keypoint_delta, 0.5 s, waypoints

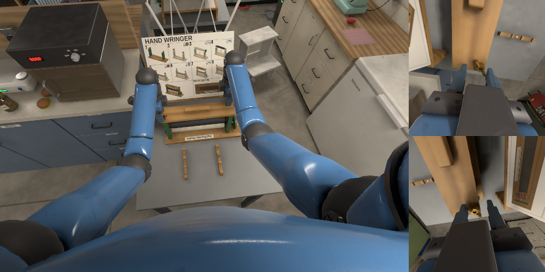R 110 698 578, -1 100 0, -12 0 99, 46. L -201 697 485, 0 100 0, 11 0 -99, 46. Base. Head -7 62. Camera 930, 0 88 47, 100 0 0

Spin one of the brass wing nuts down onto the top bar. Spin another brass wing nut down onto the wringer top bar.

R484499533500501499501501499 L485501533500500501500500501 B500500500
